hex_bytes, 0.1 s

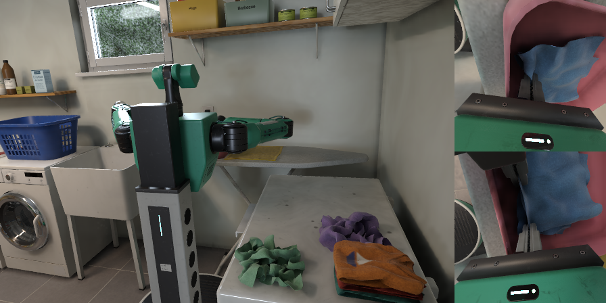R -104 493 1815, -20 91 35, 26 -30 92, 2. L -194 495 1839, 32 93 20, 25 -29 92, 2. Base. Camera 551, -2 26 97, 100 6 0

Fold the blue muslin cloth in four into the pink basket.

800800800800800800FBB8028177FD7FA7F4800E0E800800800
